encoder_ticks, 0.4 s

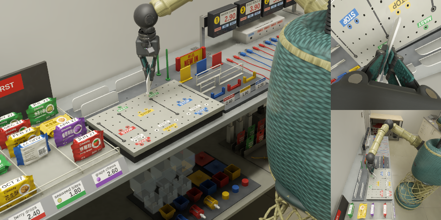R joints 116 17 60 96 -66 -67 -62, 732 62 90, 0 0 -100, 76 65 0, 3. Torso joints 611. Camera -570 1155 975, 64 -57 -52, -68 -73 -4
3366,2238,2729,3145,1300,1283,1340,3,611

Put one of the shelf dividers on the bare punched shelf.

3363,2253,2773,3230,1267,1273,1099,0,611
